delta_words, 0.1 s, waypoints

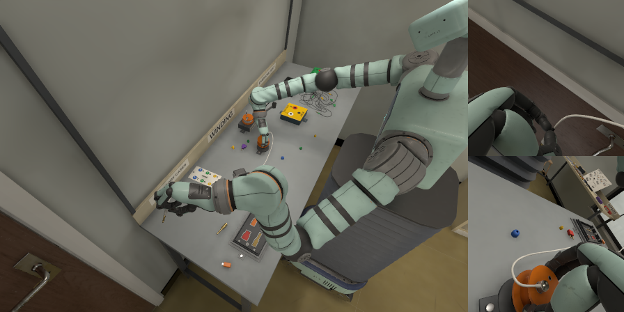R 110 856 797, 0 100 0, 13 0 -99, 35, tips 13 14 104, 18 63 105, 3 61 105. L -152 444 231, -69 71 -13, 72 69 -5, 0, tips 15 -31 91, 16 -45 92, 5 -37 56. Base. Camera 906, -3 77 64, 100 3 0

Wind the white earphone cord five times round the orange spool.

R left 1 away 2 tipaway 0 close 12t500501500i500500500 L right 0 tipaway 0 open 1t501496498i500502499m500500499 B500500500
